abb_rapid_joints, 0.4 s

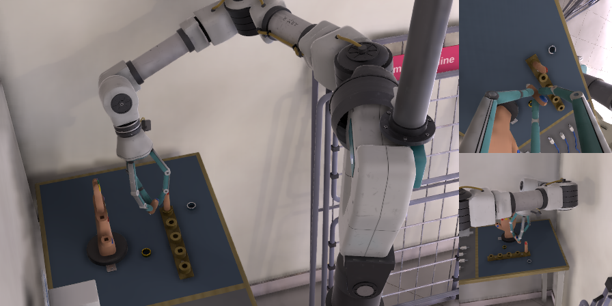R joints 80 57 -104 85 -79 74 65, 470 -276 90, -21 17 -96, -72 64 27, 13, tips 0 -11 199, 12 6 199, -13 7 199. Torso joints 454. Base. Camera 202 904 1357, 5 -73 -68, -100 -7 0
MoveAbsJ [80.2,57.3,-103.6,84.5,-78.9,74.3,65.1], vmax, fine, tool0;
g_MoveTo 13.4;
Set_thumb [0.0,-10.9,198.5];
Set_index [11.8,6.4,199.3];
Set_middle [-13.1,7.3,199.0];
Set_torso [453.7];
Set_base [0.0,0.0,0.0];

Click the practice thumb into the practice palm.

MoveAbsJ [70.8,53.4,-101.5,71.6,-60.0,83.1,50.1], vmax, fine, tool0;
g_MoveTo 0.0;
Set_thumb [0.0,-9.3,198.0];
Set_index [-1.2,3.3,195.2];
Set_middle [-1.0,4.9,194.8];
Set_base [0.1,0.0,0.0];
